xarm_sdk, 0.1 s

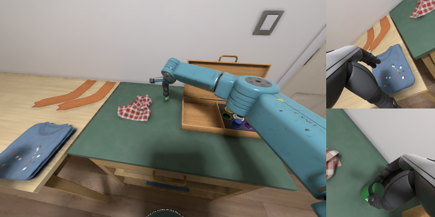R 718 -92 71, 0 0 -100, 100 -9 0, 29, tips 15 24 124, 22 68 126, 4 68 125. L 312 474 200, 0 0 -100, -100 0 0, 96, tips 15 12 123, 21 -106 124, 4 -106 125. Base. Head -7 45. Camera 191 -10 467, 70 -9 -70, -12 -99 0
right.set_servo_cartesian([718.3, -91.6, 71.1, -179.8, 0.1, 84.8])
right.set_gripper_position(256)
right.move_thumb(15.0, 23.7, 124.2)
right.move_index(21.6, 67.6, 125.7)
right.move_middle(4.4, 67.6, 125.3)
left.set_servo_cartesian([311.8, 474.0, 199.8, 180.0, 0.0, -90.0])
left.set_gripper_position(850)
left.move_thumb(15.2, 12.0, 123.1)
left.move_index(21.2, -105.6, 124.2)
left.move_middle(4.1, -106.2, 125.3)
base.move(0.0, 0.0, 0.0)
head.move(-7.0, 44.7)

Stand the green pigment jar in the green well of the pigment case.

right.set_servo_cartesian([711.0, -95.1, 106.1, -179.8, 0.1, 84.6])
right.set_gripper_position(123)
right.move_thumb(16.1, 37.2, 121.2)
right.move_index(20.3, 58.8, 123.3)
right.move_middle(4.7, 63.7, 124.2)
base.move(-0.1, -0.1, 0.0)
head.move(-6.8, 44.7)
